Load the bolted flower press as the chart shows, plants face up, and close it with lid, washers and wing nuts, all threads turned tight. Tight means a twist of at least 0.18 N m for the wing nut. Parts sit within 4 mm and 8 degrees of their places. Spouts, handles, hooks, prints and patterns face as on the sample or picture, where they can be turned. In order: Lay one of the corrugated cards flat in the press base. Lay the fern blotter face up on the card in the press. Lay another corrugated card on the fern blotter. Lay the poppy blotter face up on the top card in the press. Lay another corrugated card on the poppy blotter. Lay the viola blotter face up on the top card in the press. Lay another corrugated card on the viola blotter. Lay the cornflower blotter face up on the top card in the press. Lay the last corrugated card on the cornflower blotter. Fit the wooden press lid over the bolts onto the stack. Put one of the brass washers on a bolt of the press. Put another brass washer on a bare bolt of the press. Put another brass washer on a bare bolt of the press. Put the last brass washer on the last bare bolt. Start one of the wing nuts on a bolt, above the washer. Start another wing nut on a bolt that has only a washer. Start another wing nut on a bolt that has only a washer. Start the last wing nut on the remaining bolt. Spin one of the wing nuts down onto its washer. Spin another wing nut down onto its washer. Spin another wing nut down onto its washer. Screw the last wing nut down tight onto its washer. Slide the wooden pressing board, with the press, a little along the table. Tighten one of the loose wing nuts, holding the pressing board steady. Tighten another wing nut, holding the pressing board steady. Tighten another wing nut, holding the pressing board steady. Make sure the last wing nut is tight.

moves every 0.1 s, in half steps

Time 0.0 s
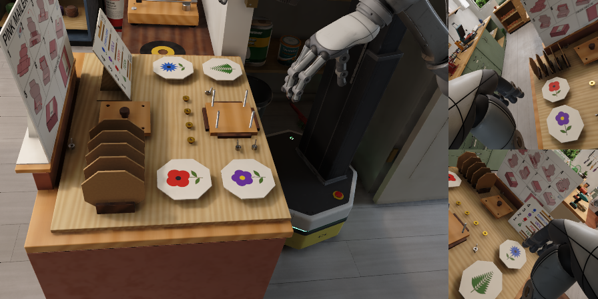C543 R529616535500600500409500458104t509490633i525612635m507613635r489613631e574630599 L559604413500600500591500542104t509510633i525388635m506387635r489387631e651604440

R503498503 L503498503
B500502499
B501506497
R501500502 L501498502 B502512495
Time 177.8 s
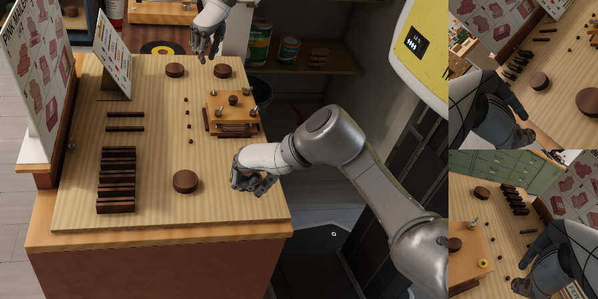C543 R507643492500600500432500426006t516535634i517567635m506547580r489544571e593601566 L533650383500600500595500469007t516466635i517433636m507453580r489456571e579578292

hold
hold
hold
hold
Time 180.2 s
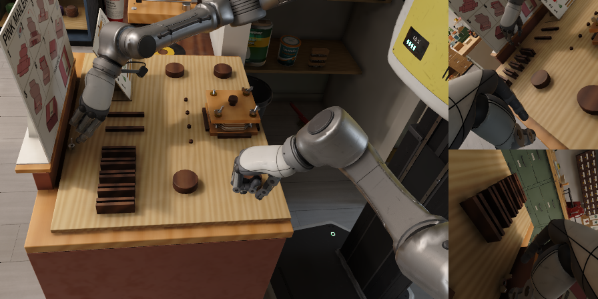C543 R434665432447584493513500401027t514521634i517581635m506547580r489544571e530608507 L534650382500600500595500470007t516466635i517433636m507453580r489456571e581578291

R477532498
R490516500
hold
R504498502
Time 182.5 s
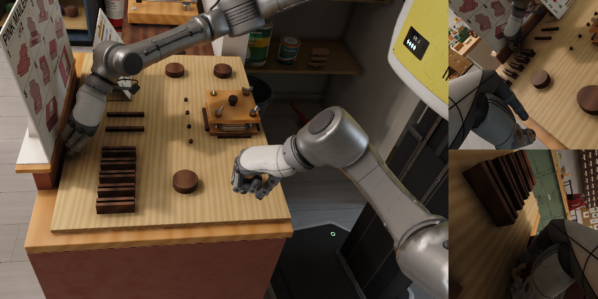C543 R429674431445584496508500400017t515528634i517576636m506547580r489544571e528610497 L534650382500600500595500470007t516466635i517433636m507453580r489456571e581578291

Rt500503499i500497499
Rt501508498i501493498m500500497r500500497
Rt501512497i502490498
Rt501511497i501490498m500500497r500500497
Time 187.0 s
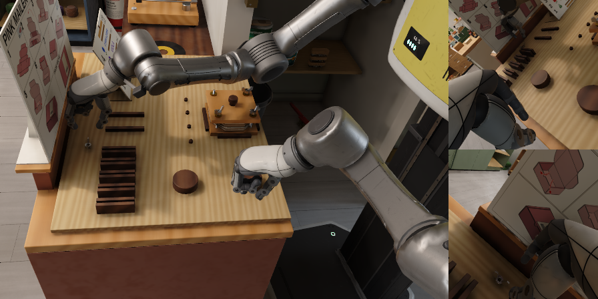C543 R438663436487599502404488475025t514523634i516579636m507547580r489544571e545632481 L534650382500600500595500470007t516466635i517433636m507453580r489456571e581578291

R498520501492534491500
R498526501496518495500
R501518502
R501504502500502500500
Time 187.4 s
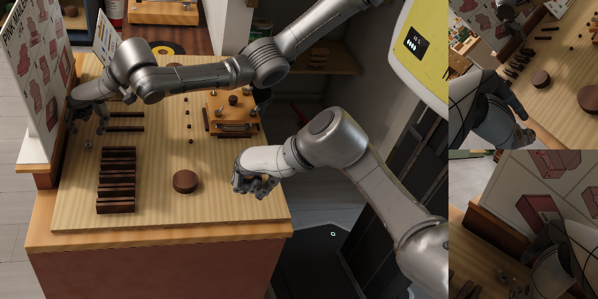C543 R437667436492600500401492491025t514523634i516579636m507547580r489544571e545632476 L534650382500600500595500470007t516466635i517433636m507453580r489456571e581578291

hold
R503498500
Rt500502500i500497500
Rt501506500i500494500
Rt501509500i500491500
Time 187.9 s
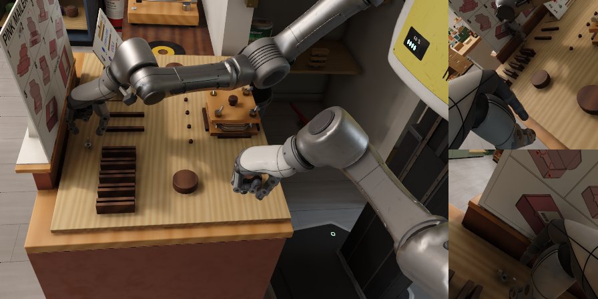C543 R438667436492600500401492492023t514524634i516578636m507547580r489544571e546632475 L534650382500600500595500470007t516466635i517433636m507453580r489456571e581578291

Ri500494500
Ri500494500
Rt500504500i500495500
Rt500502499i500496499
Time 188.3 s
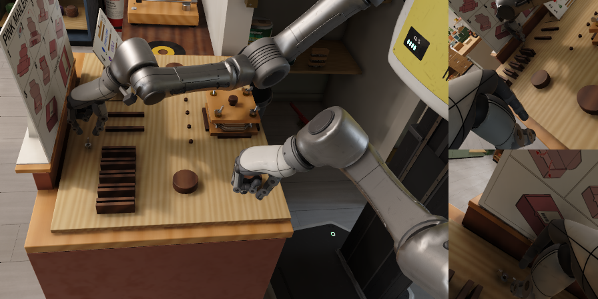C543 R438667436492600500401492492011t515531634i516569636m507547580r489544571e546632475 L534650382500600500595500470007t516466635i517433636m507453580r489456571e581578291

Rt500508498i501492498m500500498r500500498
R503500500500498500500t500499500i500499500m499500501r500500501
R501508502500494500500t500502500i500497500m499500500r500499500
R501516502500490500500t500505499i501495499m500500498r500500498
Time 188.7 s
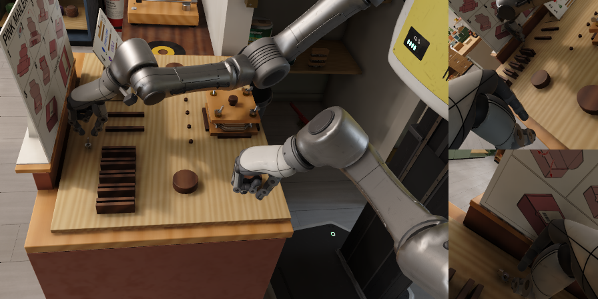C543 R437668436492600500401492490005t516535634i517564635m507547580r489544571e546632476 L534650382500600500595500470007t516466635i517433636m507453580r489456571e581578291

R501522502t500500501i500502500m500500501r500500501
R500522500r500500501
R500518500
R501512502
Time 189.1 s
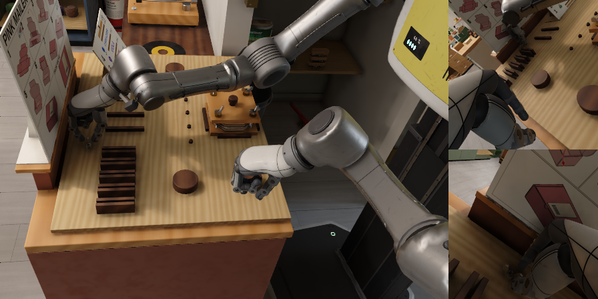C543 R437673436492600499401492487005t516535635i517565635m507547581r489543571e546633476 L534650382500600500595500470007t516466635i517433636m507453580r489456571e581578291

R501506502
hold
hold
Rt501504500i500500501
Rt501507500i500497501
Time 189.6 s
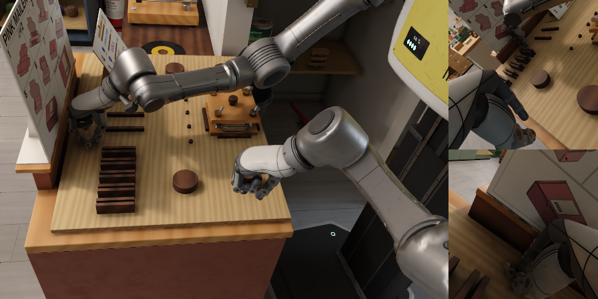C543 R437674436492600499401492487005t516536635i517566635m507547581r489543571e546633476 L534650382500600500595500470007t516466635i517433636m507453580r489456571e581578291

Ri500495500
Rt501506500i501493500
Rt501505500i501493500
Rt501504500i501494500
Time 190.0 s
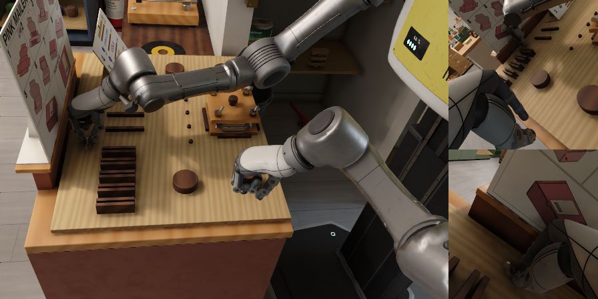C543 R437674436492600499401492487000t517543635i518560637m507547581r489543571e546633476 L534650382500600500595500470007t516466635i517433636m507453580r489456571e581578291

Rt501507497i501492497m500500499
R503498500t501513494i502487494m500500497r500500497
Rt502519492i503482492m500500496
Rt501515494i502486494r500500497
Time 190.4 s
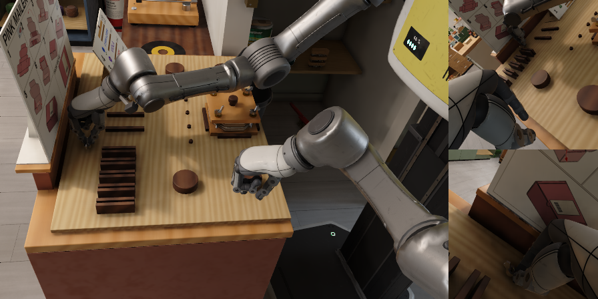C543 R437674436492600499401492487000t518544634i518558635m507547578r489543569e546633476 L534650382500600500595500470007t516466635i517433636m507453580r489456571e581578291

R503494500t500508497i501492497m500500497r500500497
R504476502t500508497m500500497r500500497
R507456502500498500500t501508498m500500497r500500497
R520438509498490501500t501509497m500500497r500501497
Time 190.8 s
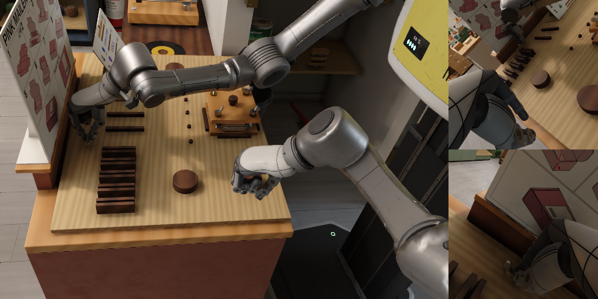C543 R438669436492600499401492486000t517544634i518559636m507547574r489543565e546633477 L534650382500600500595500470007t516466635i517433636m507453580r489456571e581578291

R538430521500478500500
R562446537500462500500t501510497i502490497m500500497r500501497
R582470549499446498500t501512496i502488495m500500497
R593484555499440498500t501513495i503486494m500500497r500501498
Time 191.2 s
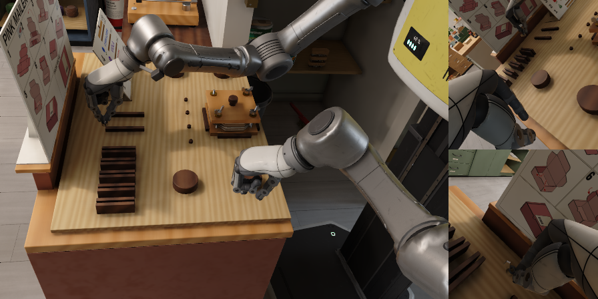C543 R450659443492600497408492461000t518544634i518559636m507547571r489545562e552636492 L534650382500600500595500470007t516466635i517433636m507453580r489456571e581578291

R594486554499438498500t501516494i503484493m500501498r500502499
R597486554500436497500t501517493i503483493m500501498
R596486553500436497500t502519493i503480492m500501498
R595486551497438497500t501519493
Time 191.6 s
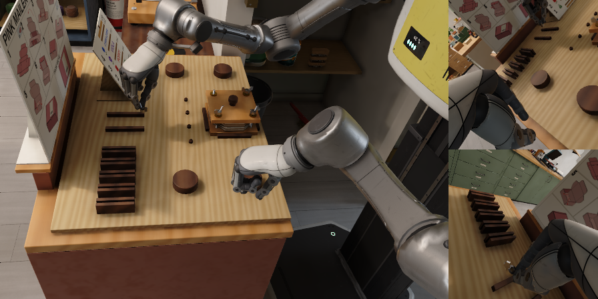C543 R469656455493600495435492424000t518545634i517558635m507548568r489547561e561634517 L534650382500600500595500470007t516466635i517433636m507453580r489456571e582578291

R596486553497438497500t502519493
R596484556500438497500t502519492e531462581
R594484554500438497500t502519492e526462569
R596486553499436496500t502519492e524460563
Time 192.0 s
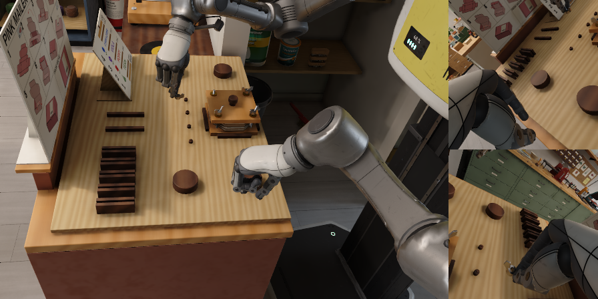C543 R490653467496600493476492403000t518545634i518558636m507548567r489547561e568627536 L534650382500600500595500470007t516466635i517433636m507453580r489456571e581578291

R595488551499438496500t502519492
R588490549500442497500t502518492
R578496544500448497500t502518492
R554508528499464496500t502519492
